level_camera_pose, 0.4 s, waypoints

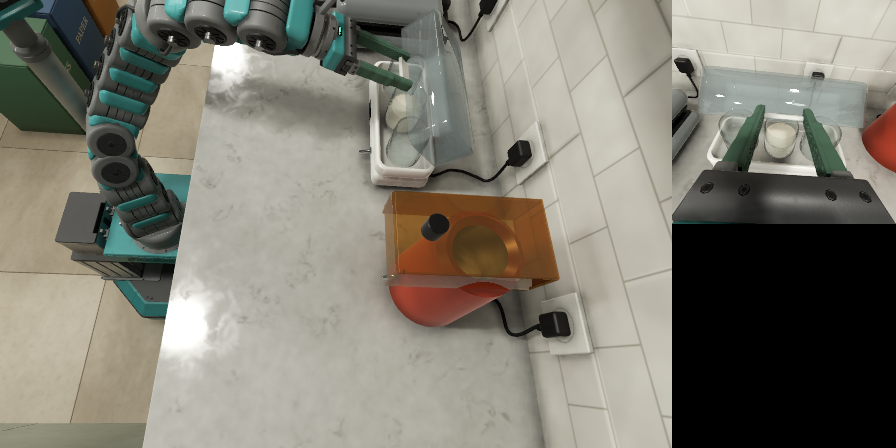R 160 459 466, 94 34 -1, -1 -1 -100, 50. Camera 1570, 10 92 37, 99 -10 0
R540615366594534499499499400050

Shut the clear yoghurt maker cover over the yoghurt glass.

R530630367582558500499500400045
